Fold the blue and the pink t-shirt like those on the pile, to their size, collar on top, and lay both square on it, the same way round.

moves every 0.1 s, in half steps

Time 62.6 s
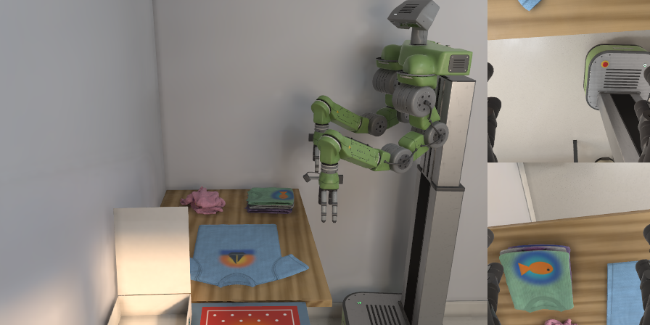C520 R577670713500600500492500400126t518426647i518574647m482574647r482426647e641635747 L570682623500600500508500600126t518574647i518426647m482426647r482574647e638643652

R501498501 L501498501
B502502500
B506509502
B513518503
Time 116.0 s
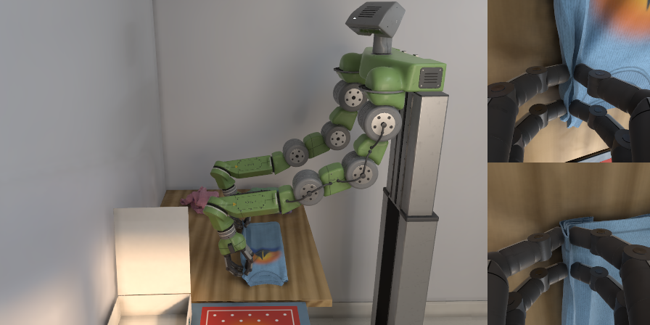C520 R494725682534594500594466501000t518491644i518507643m482508644r482492644e548647684 L495725593534594501594466501000t519510645i518494643m482492644r482508644e548645589

hold
R500500500 L499500499499500499500
R497500500500500497500 L496500499
R496498501 L494498500500502497500
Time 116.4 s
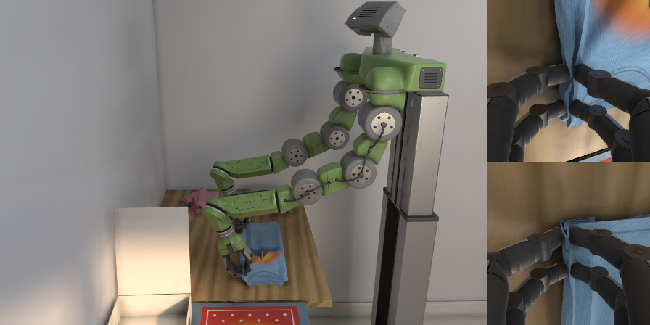C520 R494725682535594500594465501000t518491644i518507643m482508644r482492644e547647684 L494725593535594500594465501000t519510645i518494643m482492644r482508644e547645590

R493498502500500497500 L494498500500502497500
R494500500500500497500 L494498500500500497500
R496498501500500497500t500519490i500474485m500472484r500528484 L497498500500500497500
Rt500514493i500481490m500479489r500521489 L497498500t500483491i500522488m500524487r500476487
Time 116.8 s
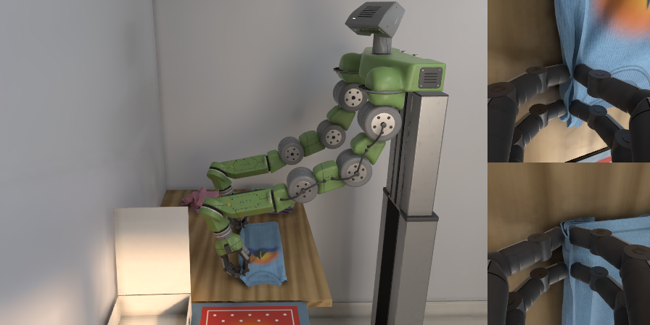C520 R492725682537593500593463501000t518491644i518507644m482508644r482492644e543645684 L493725593537593500593463500000t519510645i518494643m482492644r482508644e543643590

R500496500t500511495i500484492m500482491r500518491 L500496500t500495498i500505498m500507497r500494497
Rt500507497i500489495m500488494r500513494 L503496500t500504501i500492503m500494502r500506502
R503496500t500499500i500501500m500499499r500501499 Lt500506501i500490503m500492502r500509502
R503496500t500491502i500511503m500510502r500490502 L503496500t500510501i500485503m500487502r500513502
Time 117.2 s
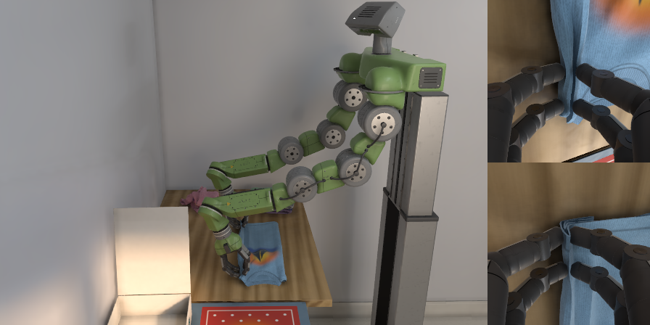C520 R492725682537593500593463501002t518490645i518508644m482509644r482491644e543644684 L492725593537593500593463500012t519515646i518487646m482487646r482513646e543643590

R501494501t500493502i500510503m500508502r500492502 L501496499t500504501i500493501m500493501r500507501
R500494500t500488502i500515503m500514503r500486503 L500496500t500506500i500492500m500492500r500507500
Rt500496500i500506501m500505501r500495501 L500496500t500502500i500498500m500497500r500502500
R501496499t500493500i500508500m500508500r500492500 L501494501t500506500i500494500m500494500r500506500
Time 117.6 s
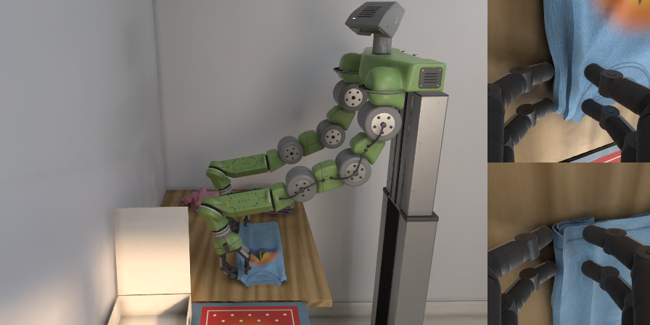C520 R492724682537593500593463501025t518479647i518520647m482520647r482480647e543644684 L492724593537593500593463500026t519521646i518479647m482479646r482521647e542642590

R503496500t500499500i500502500m500502500r500498500 Lt500503500i500498500m500498500r500503500
Rt500494500i500506500m500507500r500493500 L503496500t500505500i500495500m500495500r500506500
R501496501 L503496500i500496500
Lr500503500
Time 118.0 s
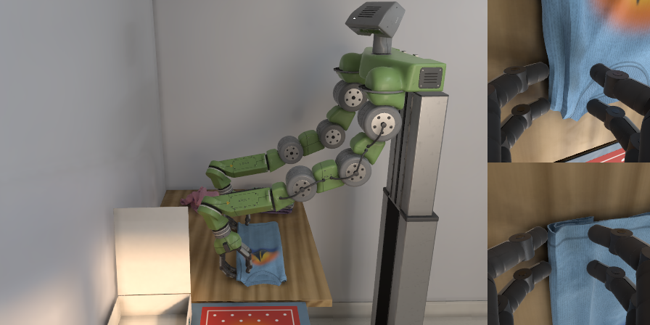C520 R491724682537593500593463501036t518474647i518526647m482526647r482474647e543644684 L492724593537593500593463500036t519526647i518474647m482474647r482526647e542642590

hold
hold
R503496500t500498500i500502500m500502500r500498500 Lt500502500i500498500m500498500r500502500
R501488499500500503500 L500488500500500503500
R499478499500500506500t500498500i500503500m500503500r500498500 L497478500499500507500t500503500i500498500m500497500r500502500
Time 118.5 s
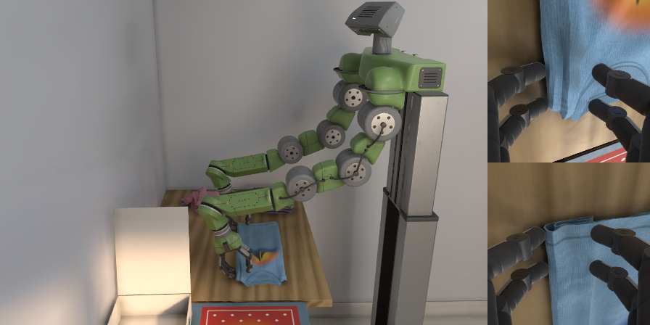C520 R491723682537593500593463501040t518472647i518528647m482528647r482472647e543644684 L491723593537593500593463500040t519528647i518472647m482472647r482528647e543642590

R497470500499498510500t500496500i500504500m500504500r500496500 L497468500499500510500t500504500i500496500m500496500r500504500
R499462501499498513500t500498500i500503500m500503500r500498500 L500464500500500511500t500503500i500498500m500497500r500502500
R501458501500498514500t500495500i500505500m500505500r500495500 L500458500502502513500t500505500i500495500m500495500r500505500e530508498
R504456499500496514500t500498500i500503500m500502500r500497500 L504458501502506516500t500502500i500497500m500498500r500503500
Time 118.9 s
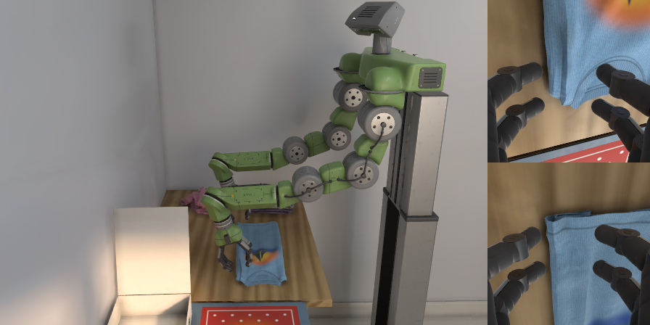C520 R490716682528596500596472502047t518468647i518531647m482532647r482469647e549644685 L490716593529596500596471500047t519532647i518469647m482468647r482531647e549643590

R506458494497490514500t500496500i500504500m500504500r500496500 L506456506502510516500t500503500i500496500m500496500r500504500
R510458490496486516500m500502500 L510458510502514516500t500502500
R513458487497484514500i500503500m500503500r500497500 L513458513503516514500t500503500i500497500m500497500r500503500
R515460484497484514500t500498500 L516460515503516514500m500498500
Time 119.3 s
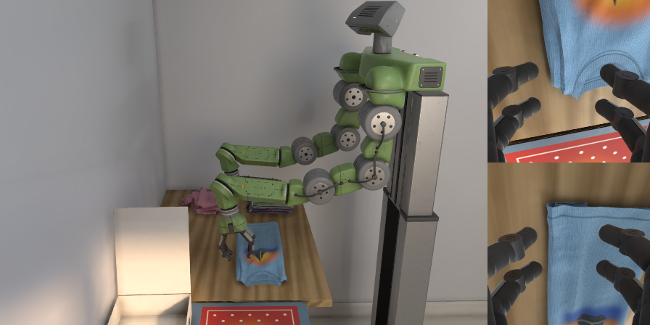C520 R491707680518598500598482511054t518465647i518535647m482535647r482465647e558645684 L492707594518598499598482491054t519535647i518465647m482465647r482535647e558645590

R517464483497486514500m500502500r500498500 L516464518502514513500r500502500
R520470483497488511500i500501500 L519470518500512511500t500501500m500499500
R518476484499490510500 L519476515502510510500i500499500m500499500
R515482487499492507500m500501500 L516482513502508507500
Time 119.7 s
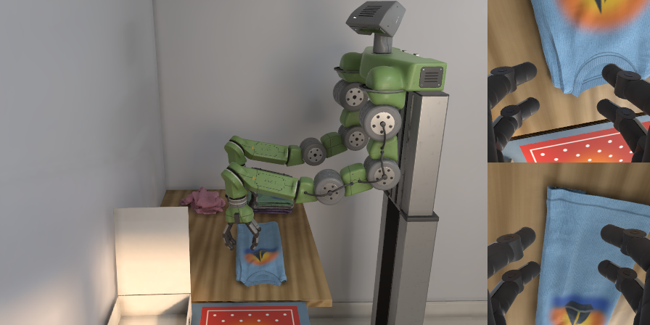C520 R494701677508600500598492520057t518464646i518536647m482536647r482464647e566646683 L495701598508600499598492481056t519536647i518464647m482464647r482536647e566646591

R510490493
L503496503
R500500500500500500500
hold
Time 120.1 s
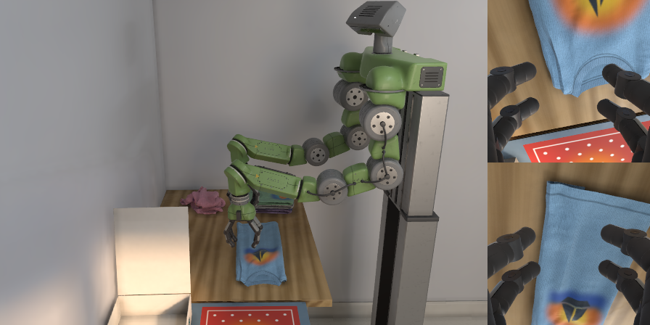C520 R495700676507600500597493522057t518464646i518536647m482537647r482464647e567646683 L495700599507600499598493480057t519537646i518464647m482464647r482536647e567646591

R501498499 L503500500501500501500
R503498494500496500500 L506500503501506501500
R503500491500492500500 L509500506501512501500
R500500489497488500500 L510500510499516501500
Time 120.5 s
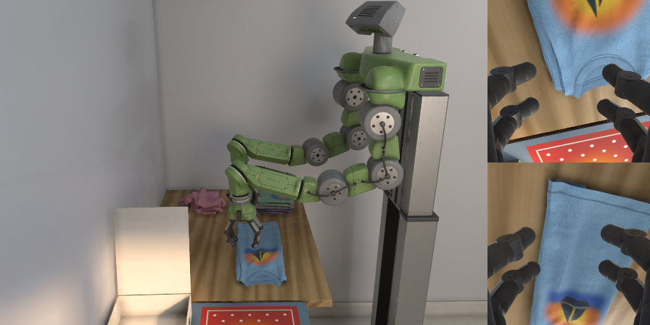C520 R495700675507600500597493524057t518464646i518536647m482537647r482464647e567646683 L496700600506600500597494476057t519537646i518464647m482464647r482536647e568646591

R498500484497488500500 L511502511499516501500
R498502482497486500500 L513502513500520503500
R498502482499484499500 L513502513500522503500
R500502480499482499500 L514502514500524503500
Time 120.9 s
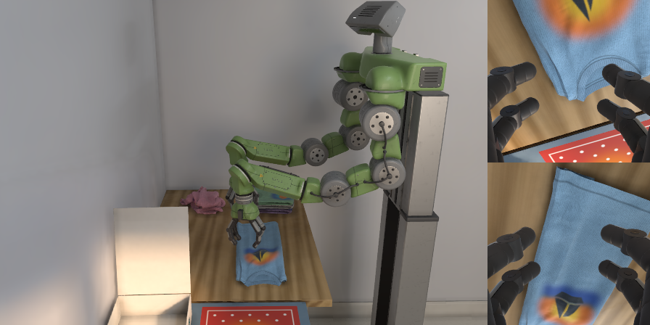C520 R494701672508600499594493534057t518464646i518536647m482537647r482464647e566645682 L498701602505600498593495462057t519537646i518464647m482464647r482536647e571648592

R498500479497482500500 L516502515500526503500
R498502476497480500500 L517502517500530503500
R497502475497478500500 L517502517499530504500
R498502473497478500500 L517502517499532504500
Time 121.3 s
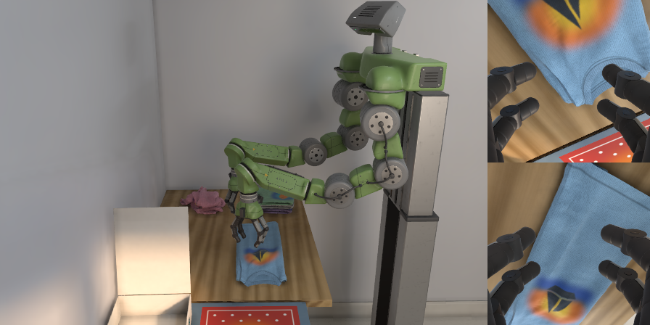C520 R494701667508600499588493548057t518464646i518536647m482537647r482464647e564645680 L501701605502600497583497444057t519537646i518464647m482464647r482536647e575650592

R497502472497478500500 L520504517500532503500
R497502472497476500500 L520502520500534503500
R497502472496474499500 L520504520499536504500
R498502470496474499500 L519502521500536506500
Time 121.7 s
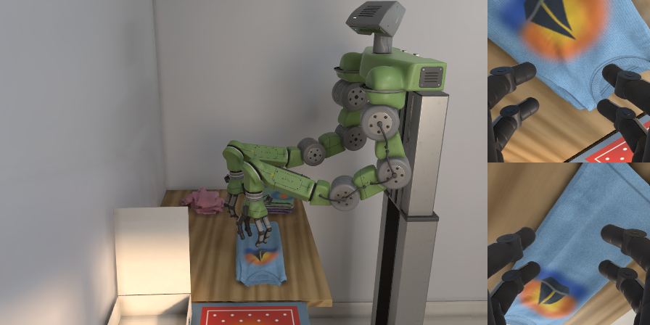C520 R492702661509600498578494562057t518464646i518536647m482537647r482464647e562644678 L504702609498600497567499426057t519537646i518464647m482464647r482536647e579652593

R497502469497474500500 L522504521501536504500
R497502469497474500500e493496493 L522502521500536503500e517518500
R497502469497474500500e487492487 L522504521499536504500e507512501
R497504469496476499500 L520502520499536504500
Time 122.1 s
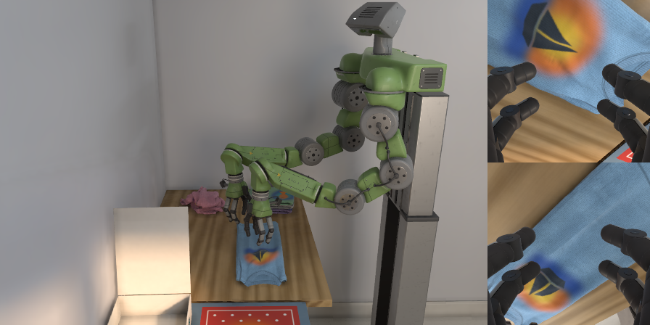C520 R492703654510599498565495576057t518464646i518536647m482537647r482464647e560643676 L508703614494600497546500411057t519537646i518464647m482464647r482536647e584656593

R495500470494476500500 L520502520500536506500
R498504473496476499500 L520504520501534504500
R497502472497476500500 L520504520500534503500
R497502472497476500500 L519504518500532503500
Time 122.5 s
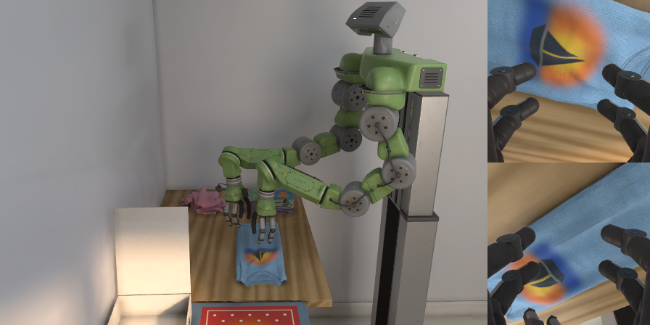C520 R490704648512599497551496586057t518464646i518536647m482537647r482464647e557641673 L512704618491600499522501402057t519537646i518464647m482464647r482536647e588657592

R497502475497478500500 L517502517499530504500
R497502477497480500500 L516502515499530504500
R498502479497480500500 L516502515500528503500
R498500479497482500500 L516502515500526503500
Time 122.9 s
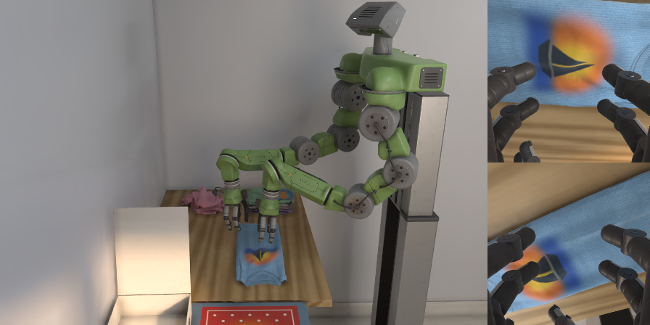C520 R489704643513599497537498593057t518464646i518536647m482537647r482464647e554640670 L515704621488599501500501400057t519537646i518464647m482464647r482536647e592659591

R500500480497484500500 L514502514500524503500
R498500482497486500500 L511502511500520503500
R500502486497486500500 L511502511500518503500
R498500487497488500500 L510502510500516500500
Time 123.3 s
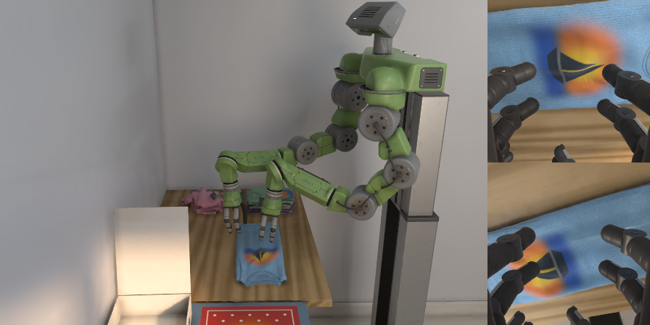C520 R489705639513599497526499597057t518464646i518536647m482537647r482464647e553639668 L517705624486599503485501401057t519537646i518464647m482464647r482536647e594660590

R501500490497490500500 L509500508500514500500
R501500493 L506498506
hold
hold
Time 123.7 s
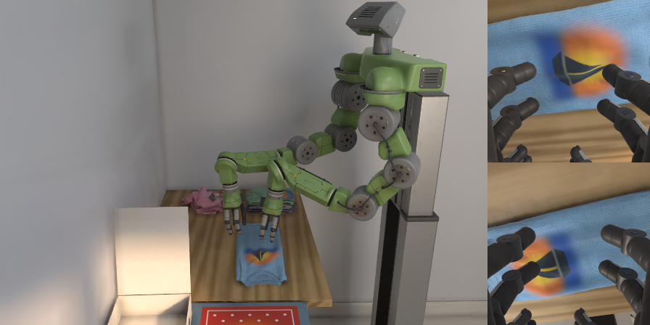C520 R489705637514599497522500598057t518464646i518536647m482537647r482464647e552639668 L518705625487599504478501402057t519537646i518464647m482464647r482536647e594660590

hold
B499496504
B498485516
B496470533
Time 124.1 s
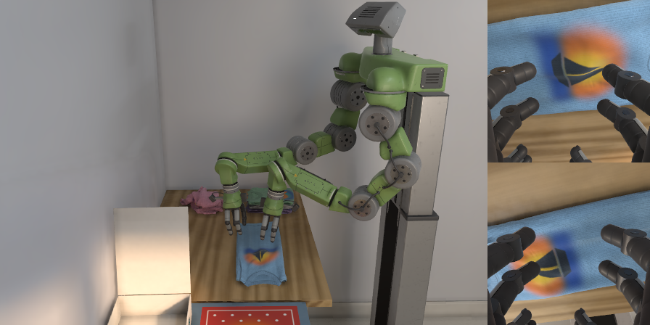C520 R489705636514599497519500598057t518464646i518536647m482537647r482464647e552639669 L519705624487599504481501402057t519537646i518464647m482464647r482536647e595660592

B495456547
B494449554
B495448555
B495455548
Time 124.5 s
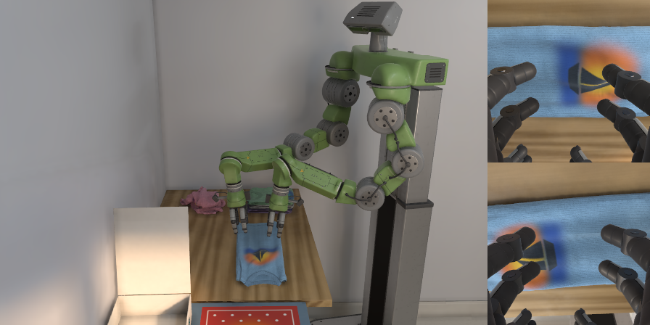C520 R493705639514599499504501600057t518464646i518536647m482537647r482464647e550639678 L524705632486599501496500400057t519537646i518464647m482464647r482536647e604660608

B496469534
B498485517
hold
hold
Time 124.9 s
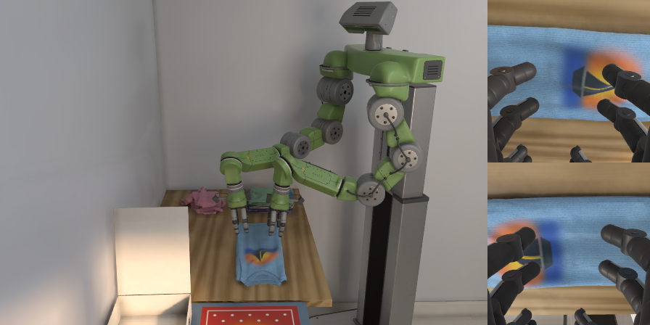C520 R493705638514599500499500600057t518464646i518536647m482537647r482464647e548639682 L524705633486599500501501400057t519537646i518464647m482464647r482536647e607660616

hold
hold
hold
R500498508500500500500
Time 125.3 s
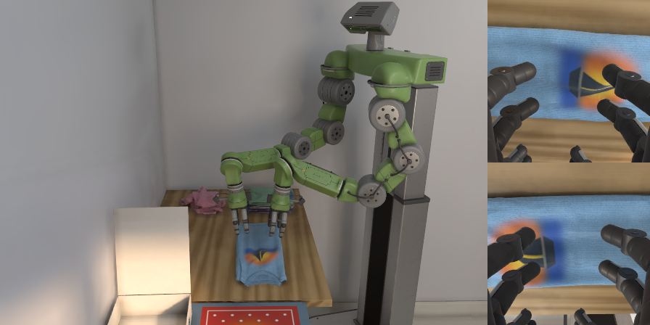C520 R493705638514599500499500600057t518464646i518536647m482537647r482464647e548639682 L525705632486599500501501400057t519537646i518464647m482464647r482536647e607660616

hold
hold
hold
hold
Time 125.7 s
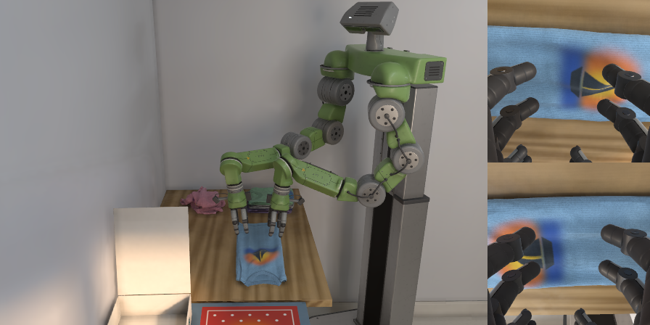C520 R493705638514599500499500600057t518464646i518536647m482537647r482464647e548639682 L524705632486599500501501400057t519537646i518464647m482464647r482536647e607660616

R503504500 L503504503
R504510501 L501510504
R504516501 L500516506
R503520500 L500520506
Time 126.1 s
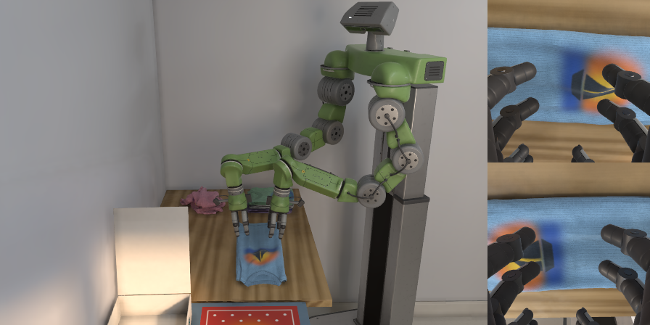C520 R493708638514599500499500600057t518464646i518536647m482537647r482464647e548639682 L524708633486599500501501400057t519537646i518464647m482464647r482536647e607660616

R504526499500500503500 L503526506499500499500
R504528496 L503528506500500497500
R506530497 L502530507
R504528499 L502530507
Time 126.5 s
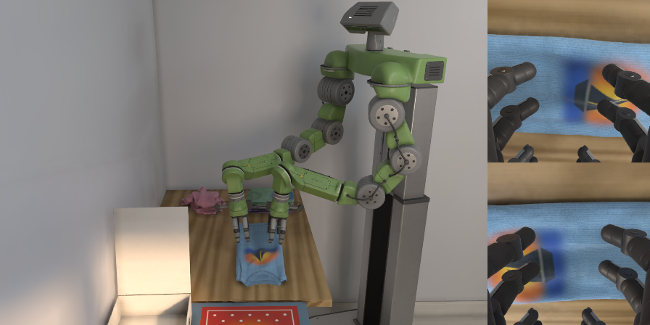C520 R494714637513599500499500600057t518464646i518536647m482537647r482464647e548642681 L524714634488599500501500400057t519537646i518464647m482464647r482536647e606662616

R506532500500500503500 L502532507
R506532497 L502532507499500499500
R506530497 L502530507
R504526499499500501500 L503528506
